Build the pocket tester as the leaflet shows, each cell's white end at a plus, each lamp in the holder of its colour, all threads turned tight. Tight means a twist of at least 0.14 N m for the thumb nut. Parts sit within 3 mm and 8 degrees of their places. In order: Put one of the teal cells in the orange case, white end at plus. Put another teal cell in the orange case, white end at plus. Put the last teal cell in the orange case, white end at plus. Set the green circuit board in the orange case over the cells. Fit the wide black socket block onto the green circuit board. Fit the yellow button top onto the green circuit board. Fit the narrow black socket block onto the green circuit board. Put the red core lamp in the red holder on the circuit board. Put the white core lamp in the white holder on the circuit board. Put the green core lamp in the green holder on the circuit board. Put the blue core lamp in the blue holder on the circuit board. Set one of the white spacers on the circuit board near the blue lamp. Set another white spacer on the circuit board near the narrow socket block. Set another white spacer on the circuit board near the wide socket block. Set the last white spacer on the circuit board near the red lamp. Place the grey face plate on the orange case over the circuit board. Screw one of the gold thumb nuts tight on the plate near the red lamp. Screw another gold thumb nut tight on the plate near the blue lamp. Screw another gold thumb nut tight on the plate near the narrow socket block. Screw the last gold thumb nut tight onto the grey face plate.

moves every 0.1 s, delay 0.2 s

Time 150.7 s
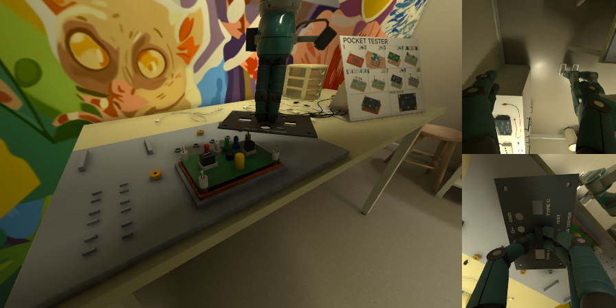C531 R514521330501600500480500402007t500488645i512512646m488512646e585444329 L357452218500600499586500551126t500575645i512426647m488426647e393416157 E469531

R474506481500467501500
R481507485499475501500
R488507491499483500500
R493507496500491500500
R496506498500496500500
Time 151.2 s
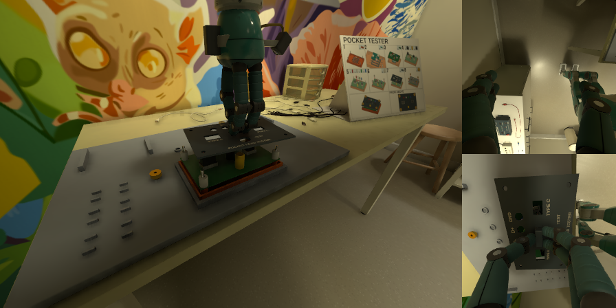C532 R503527316501600499542499409007t500488645i512512646m488512646e574452331 L360456214500600499586500551126t500575645i512426647m488426647e396420153 E469531

hold
R500501499
hold
hold
hold
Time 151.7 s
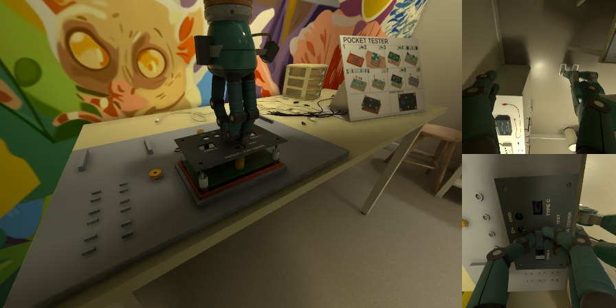C532 R501529314501600499551499414007t500488645i512512646m488512646e571454332 L360456214500600499586500551126t500575645i512426647m488426647e396420153 E469531

R500501500501499501500
R500502500
R500503500
R500504500
R499504500
R499503500
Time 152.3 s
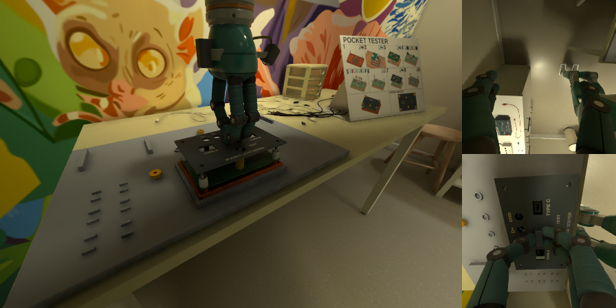C532 R501531314500600500551500414007t500488645i512512646m488512646e571454332 L360456214500600499586500551126t500575645i512426647m488426647e396420153 E469531

R500502501
R500502501
R500503500
R500503500
R500502500
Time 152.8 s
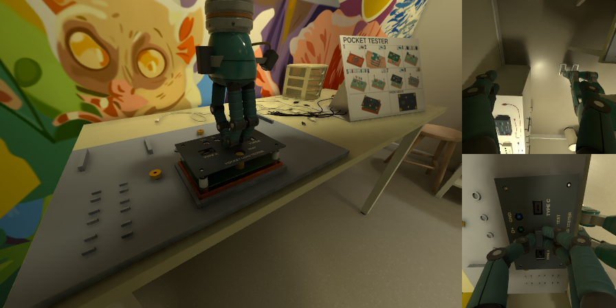C532 R501532314500600500551500414007t500488645i512512646m488512646e571455332 L360456214500600499586500551126t500575645i512426647m488426647e396420153 E469531

R500501500
hold
hold
R500501500
R500503500
hold
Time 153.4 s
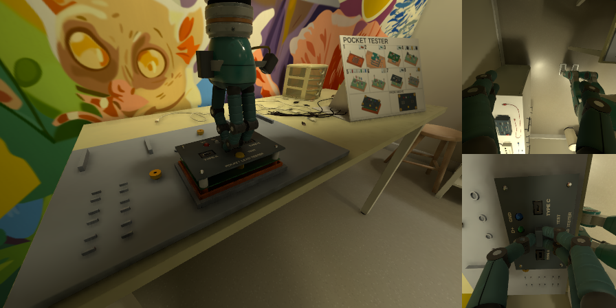C532 R501533314500600500551500414007t500488645i512512646m488512646e570456332 L360456214500600499586500551126t500575645i512426647m488426647e396420153 E469531

R500501500t500512495i500491497m500491496
R500501500t500504499i500497499m500497499
Rt500499500i500501500m500501500
Rt500498500i500502500m500502500
Rt500497500i500503500m500503500
